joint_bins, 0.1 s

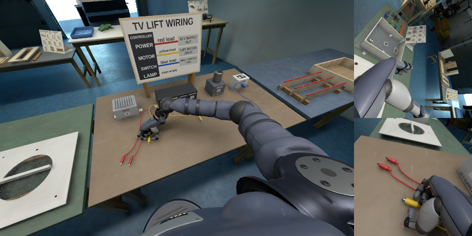R joints 61 32 -80 87 98 -53 -19, 481 -15 -2, -34 14 -93, 38 93 0, 12, tips 18 28 106, 17 66 108, 6 43 74, -10 40 66, -21 39 59. L joints 30 105 3 133 -127 90 0, 452 470 479, 99 9 -11, 13 -91 40, 96, tips 15 12 123, 21 -106 124, 4 -106 125, -13 -107 122, -28 -104 102. Torso joints 695. Base. Head -22 49. Camera 122 -29 563, 60 -24 -76, -37 -93 0

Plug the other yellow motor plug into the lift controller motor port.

128 128 128 128 128 128 128 12 128 128 128 128 127 128 128 128 128 128 128 128 128 128 128 128 128 128 128 128 128 128 255 128 128 128 128 128 128 128 128 128 128 128 128 128 128 128 128 128 128 128 128 128
